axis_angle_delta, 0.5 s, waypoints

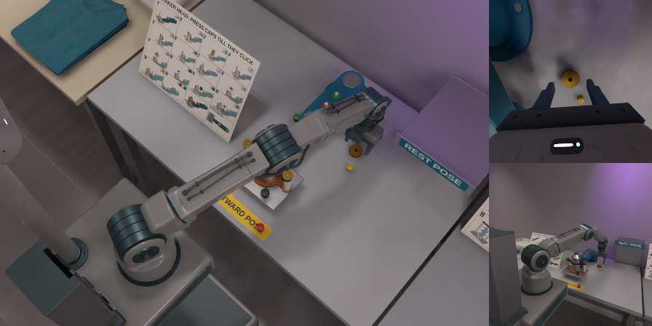R 738 -175 48, -1 -1 -100, 1 -100 1, 63. Base. Camera -85 -522 1555, 32 33 -89, 68 -73 -3

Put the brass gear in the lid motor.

position: 0.1 0.1 -3.5
base: 0.0 0.0 0.0
